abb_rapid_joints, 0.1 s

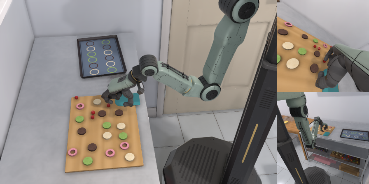R joints -39 3 127 -17 -94 21, 471 266 844, 3 0 -100, 98 21 3, 28, tips 21 24 129, 22 89 130, 8 53 90, -14 49 80. Torso joints 571. Base. Camera 2 1131 1796, 29 -69 -67, -92 -40 0
MoveAbsJ [-39.4,3.1,126.5,-17.0,-94.3,20.8], vmax, fine, tool0;
g_MoveTo 28.2;
Set_thumb [21.4,23.7,129.2];
Set_index [22.0,89.1,130.3];
Set_middle [8.0,52.8,89.8];
Set_ring [-13.6,48.8,79.8];
Set_torso [571.3];
Set_base [0.0,0.0,0.0];

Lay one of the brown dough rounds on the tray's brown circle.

MoveAbsJ [-42.3,2.6,127.3,-17.3,-95.2,21.4], vmax, fine, tool0;
g_MoveTo 28.3;
Set_thumb [21.4,22.8,129.6];
Set_index [22.0,89.3,130.3];
Set_middle [8.0,52.9,90.2];
Set_ring [-13.6,48.8,79.9];
Set_base [9.1,-0.1,-1.4];
